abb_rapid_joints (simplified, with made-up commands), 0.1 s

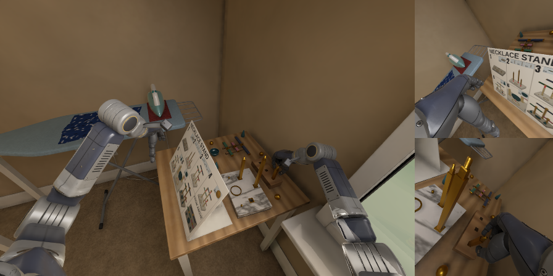R joints 40 50 -46 64 49 -68 -25, 628 -287 846, 0 0 -100, 91 41 0, 15, tips 15 25 124, 15 68 125, 7 43 74, -10 40 66, -22 40 60. L joints 43 63 -52 100 42 -98 30, 545 227 1024, 0 0 -100, -100 0 0, 96, tips 15 12 123, 21 -106 124, 4 -106 125, -13 -107 122, -28 -104 102. Torso joints 563. Base. Head 4 39. Camera 120 6 1435, 77 6 -64, 7 -100 0
T_ROB_R: MoveAbsJ [40.4,49.6,-45.9,64.5,48.8,-67.7,-24.9], v10, fine, tool0;
T_ROB_R: g_MoveTo 15.5;
T_ROB_R: Set_thumb [14.5,25.2,124.2];
T_ROB_R: Set_index [15.1,67.9,125.0];
T_ROB_R: Set_middle [6.6,43.4,73.7];
T_ROB_R: Set_ring [-10.0,40.0,66.1];
T_ROB_R: Set_little [-21.7,39.5,59.7];
T_ROB_L: MoveAbsJ [43.0,63.5,-52.0,100.5,41.8,-97.6,29.9], v10, fine, tool0;
T_ROB_L: g_MoveTo 96.0;
T_ROB_L: Set_thumb [15.1,12.0,123.1];
T_ROB_L: Set_index [21.1,-105.7,124.2];
T_ROB_L: Set_middle [4.0,-106.2,125.3];
T_ROB_L: Set_ring [-12.5,-106.9,121.5];
T_ROB_L: Set_little [-28.1,-104.4,102.2];
Set_torso [563.4];
Set_base [0.0,0.0,0.0];
Set_head [4.3,39.3];

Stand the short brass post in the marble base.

T_ROB_R: MoveAbsJ [40.5,49.1,-45.9,64.4,48.7,-67.1,-25.3], v50, fine, tool0;
T_ROB_R: Set_thumb [14.7,25.1,124.2];
T_ROB_R: Set_index [15.0,68.1,125.0];
T_ROB_R: Set_ring [-10.1,40.1,65.5];
T_ROB_R: Set_little [-21.5,39.5,59.9];
Set_base [-0.1,-0.2,0.0];
